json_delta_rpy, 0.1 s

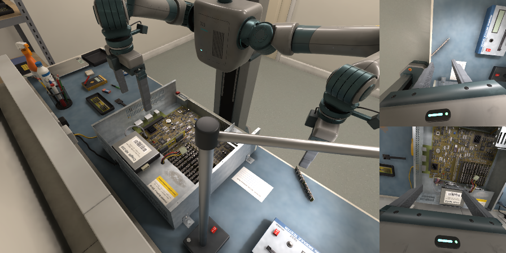R 643 121 256, 0 0 -100, 0 100 0, 128. L 377 616 146, 0 0 -100, 97 25 0, 58. Camera 890 657 677, -47 -52 -71, -72 70 -3

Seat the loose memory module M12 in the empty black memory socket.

{"left": {"position": {"x": -1.4, "y": 3.0, "z": -5.0}, "rotation": {"roll": -0.1, "pitch": 0.0, "yaw": -3.8}, "grip": 0.42}}
